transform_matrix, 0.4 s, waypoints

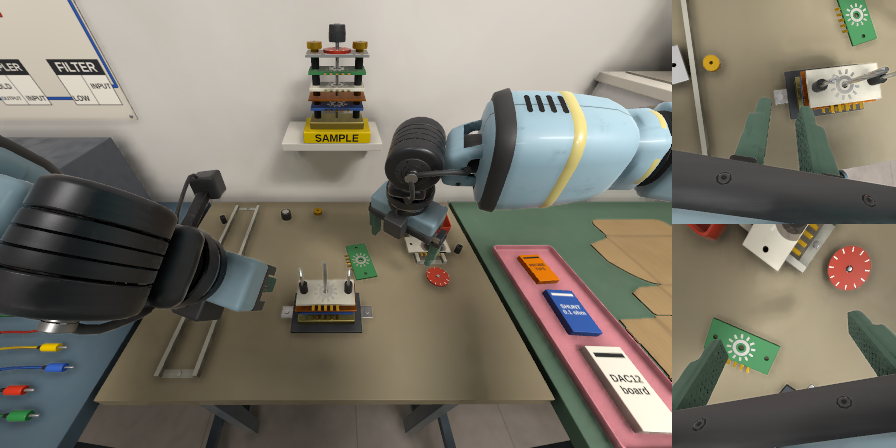R 539 -128 94, 17 -13 -98, -66 -75 -2, 108. L 413 111 152, 48 -17 -86, -33 -95 1, 24. Base. Head 0 43. Camera 217 0 443, 73 0 -68, 0 -100 0
right matrix: 0.731 -0.661 0.167 0.539 -0.649 -0.750 -0.126 -0.128 0.208 -0.016 -0.978 0.094; gripper: 0.108
left matrix: 0.817 -0.326 0.475 0.413 -0.278 -0.946 -0.169 0.111 0.504 0.006 -0.863 0.152; gripper: 0.024
base: 0.000 0.000 0.000
head: 0.001 0.748

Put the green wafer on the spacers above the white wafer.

right matrix: 0.297 -0.955 0.019 0.563 -0.954 -0.297 -0.031 -0.063 0.035 -0.009 -0.999 0.057
left matrix: 0.823 -0.307 0.478 0.430 -0.263 -0.952 -0.158 0.215 0.503 0.004 -0.864 0.163
